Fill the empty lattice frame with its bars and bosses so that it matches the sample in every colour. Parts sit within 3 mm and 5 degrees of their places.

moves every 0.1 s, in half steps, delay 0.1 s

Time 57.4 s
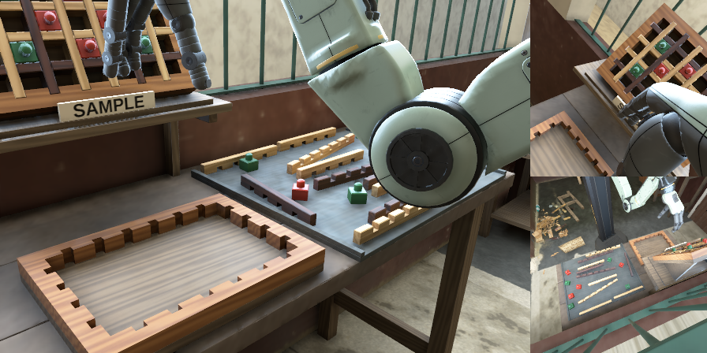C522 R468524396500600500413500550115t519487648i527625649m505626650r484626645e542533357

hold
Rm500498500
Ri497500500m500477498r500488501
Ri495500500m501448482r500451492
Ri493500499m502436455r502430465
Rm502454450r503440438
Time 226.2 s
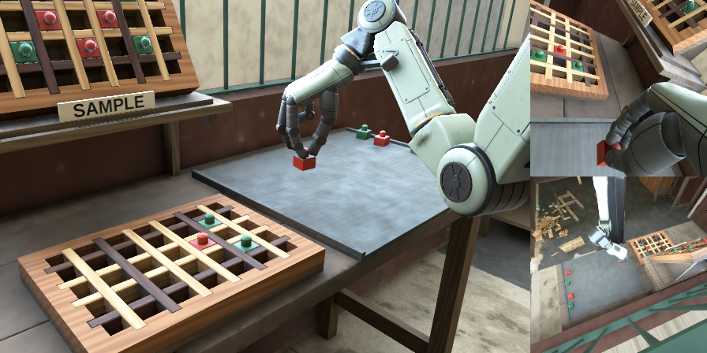C522 R519569457499600501401499490005t519544649i531568650m508569649r486552567e578560400

R434500420499496502500
R432500420499494502500
R431500423499494502500
R431500425
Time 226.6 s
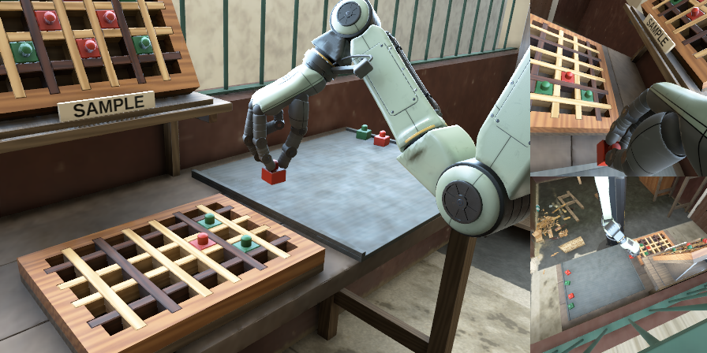C522 R504569439498600500401498486005t519544649i531568650m508569649r486552567e575562392

R429498425499496502500
R428498426499494502500
R426500428499494502500
R425500430500496502500
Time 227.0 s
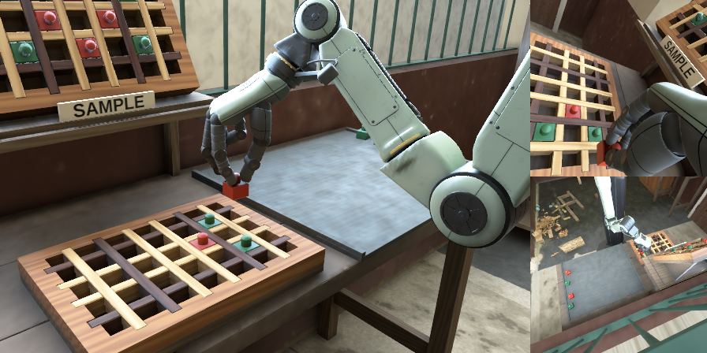C522 R487569422498600500402498482005t519544649i531568650m508569649r486552567e570562387

R423500433500496502500
R422504435499494502500
R423512439
R436522452499496502500
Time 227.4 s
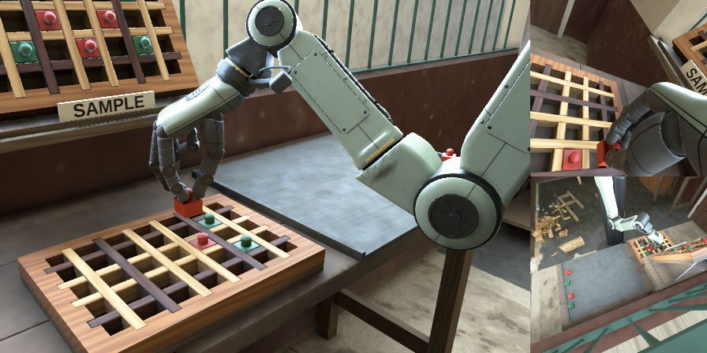C522 R470570408498600500402498479005t519544649i531568650m508569649r486552567e563560384

R460530471
R480526486
hold
R500502500
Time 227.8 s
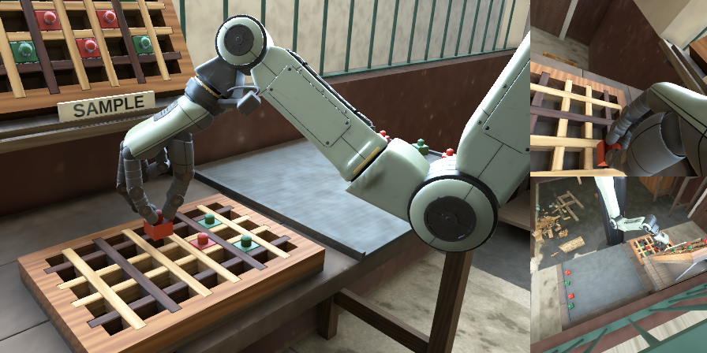C522 R464575403498600499403498478005t519544649i531568650m508569649r486552567e562560383

R500500500500500502500t500509497m500497499
hold
R500504502498498500500
R501510504496494499500
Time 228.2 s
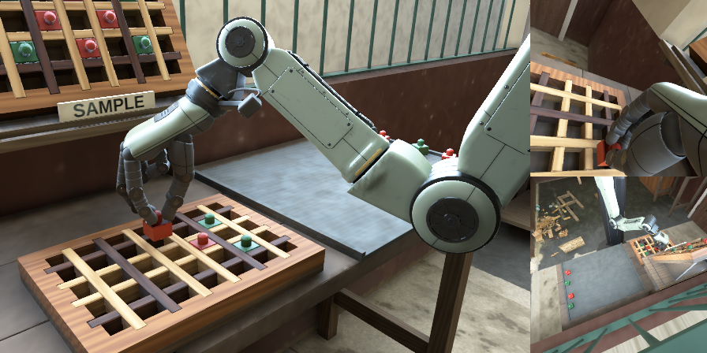C522 R464575403497600499403497477005t519544649i531567650m508569650r486552567e562561383

R501514504496494499500
R500516502
R500520500
R500524500
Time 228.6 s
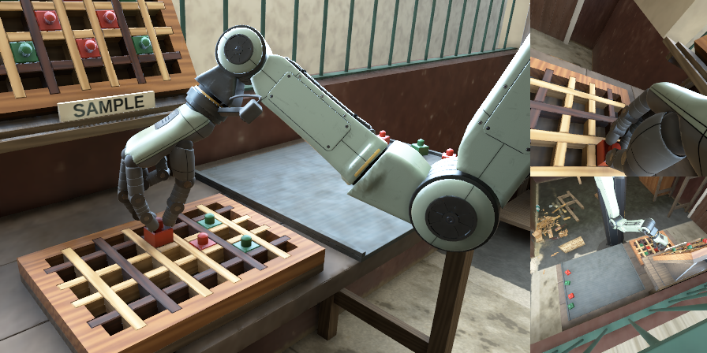C522 R464579403497600497403497475005t519544648i531567650m508569650r486552567e563561383

R500524500
R500518502
R500510500
hold
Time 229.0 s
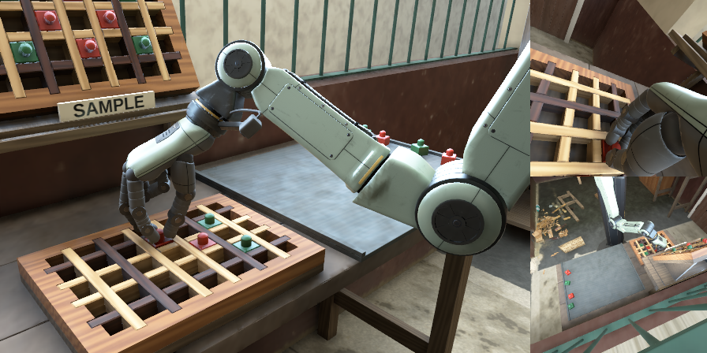C522 R464583404497600497403497475005t519544648i531567650m508569650r486552567e564561382

R500500500
hold
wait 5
R502498500t500504499i499497500m500498500
R502498500500500502500t499500500i500499500m500499500
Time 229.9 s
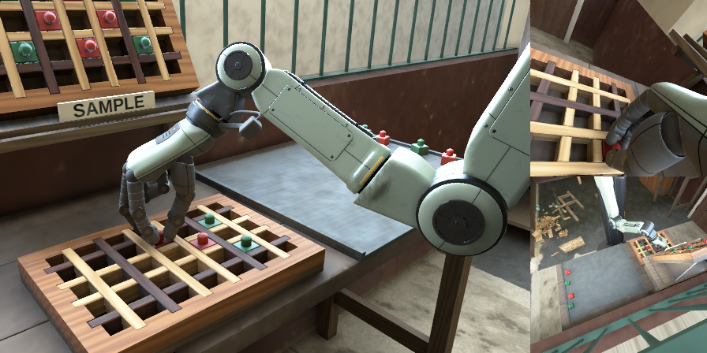C522 R464583404497600497403497475005t519544649i531568650m508570650r486552567e564561382

R500498500t500499500i500501500m500501500
hold
R500498500t500499500i500502500m500502500
R502492501
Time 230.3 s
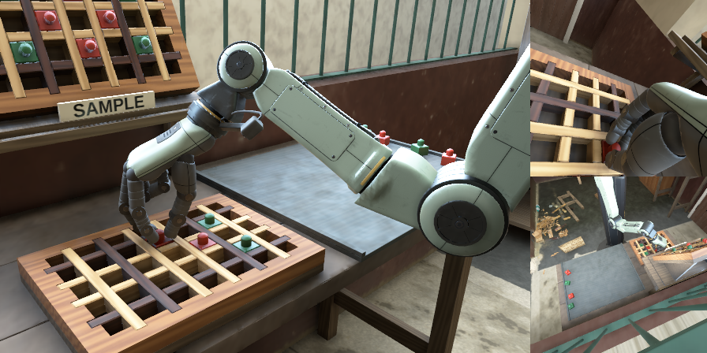C522 R464583404496600497403496475009t519542649i531569650m508571650r486552567e565561382

R512476507t500495500i500506500m500505500r500500501
R525462518500502500500t501492500i500509500m500508500r500498505
R547466538500506500500t501491500i500509500m500509500r500499506
R567478553500508498500m500505500r500499506
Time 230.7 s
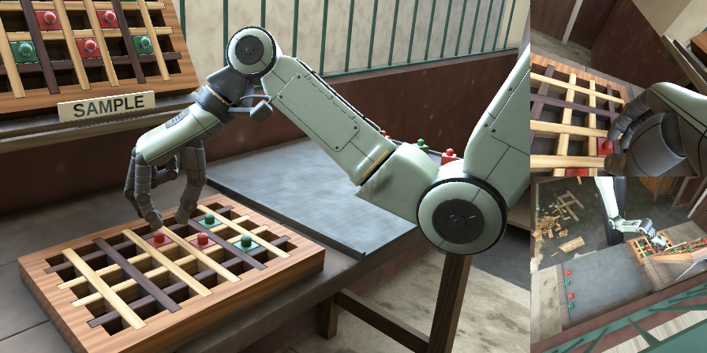C522 R470576408496600498403496477024t519535649i531578650m508579650r486551572e566562383

R577490561500508498500r500499506
R580498564501508498500r500498505
R580502564501508498500r500498504
R578500565501510498500r500499503
